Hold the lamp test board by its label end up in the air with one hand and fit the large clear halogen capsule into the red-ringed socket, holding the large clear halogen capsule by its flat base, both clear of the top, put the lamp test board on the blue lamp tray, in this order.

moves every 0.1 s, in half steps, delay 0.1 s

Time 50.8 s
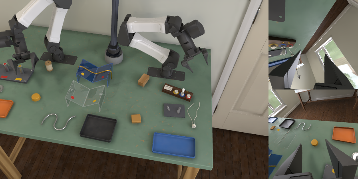C549 R381722463527557423405506470075 L588723477552567447584449517075

hold
R505494495498494509500 L503490505502498508500
R511486485497484521500 L509476514505494521500
R517476476495474532500 L517464521506490536500
R522472470493468541500 L524458525504490544500
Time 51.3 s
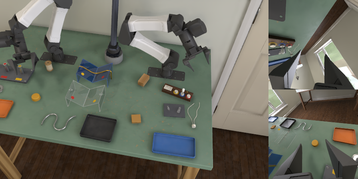C549 R382721462529557423406503467075 L590721478550571450586453520075

R525470468490466545500 L526466525500488547500
R528470469490464545500 L524474525497488550500
R530470469488466546500 L519488518495488552500
R530472469486466546500 L509496512494484553500
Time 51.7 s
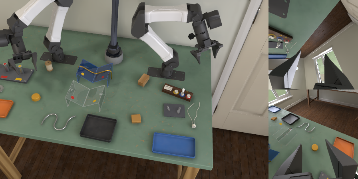C549 R387716457531559425414484451075 L597715483538581455592472528075

R534476470484466547500 L498504500495482552500
R534478468482468545500 L486510491495480552500
R534482468480468546500 L475514481498478554500
R533488466477468544500 L468518475500476553500
